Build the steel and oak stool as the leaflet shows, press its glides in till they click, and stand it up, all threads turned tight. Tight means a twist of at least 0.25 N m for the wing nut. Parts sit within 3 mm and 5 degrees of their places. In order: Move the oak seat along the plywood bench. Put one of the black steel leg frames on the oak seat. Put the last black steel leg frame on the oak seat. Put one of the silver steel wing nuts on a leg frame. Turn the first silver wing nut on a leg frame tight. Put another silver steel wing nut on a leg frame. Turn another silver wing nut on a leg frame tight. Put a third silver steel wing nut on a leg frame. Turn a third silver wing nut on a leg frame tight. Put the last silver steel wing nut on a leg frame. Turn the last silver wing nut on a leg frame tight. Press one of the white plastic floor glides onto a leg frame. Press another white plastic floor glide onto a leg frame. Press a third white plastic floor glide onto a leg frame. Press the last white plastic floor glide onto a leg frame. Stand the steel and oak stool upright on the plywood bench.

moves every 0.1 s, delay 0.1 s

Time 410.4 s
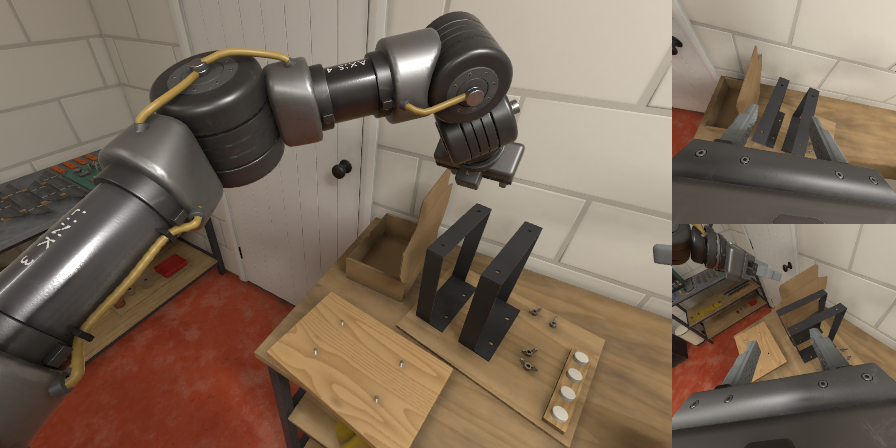C537 R601559324457550575587500550070e663544223 L566568379542564564583500445070e476526329

hold
hold
B503500495
B512500480
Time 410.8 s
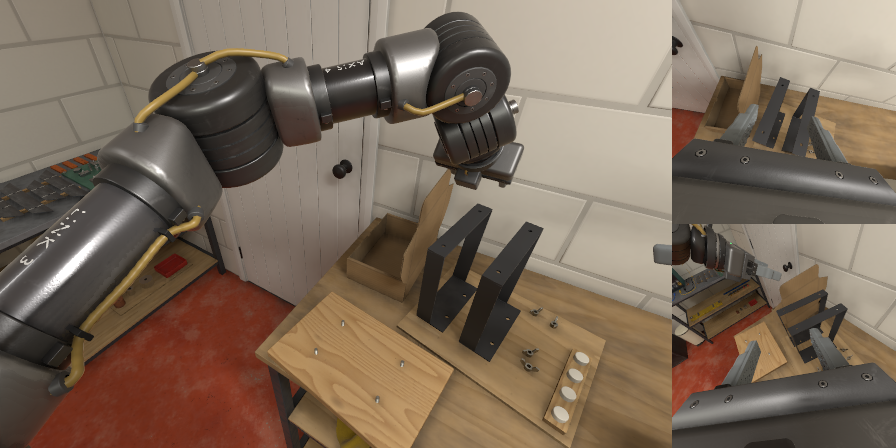C537 R601559324457550575587500550070e663544223 L566568379542564564583500445070e477526330

R500500501 L501501500 B522499463
R503502503 B529499451
B529499452
L503501502 B524499460
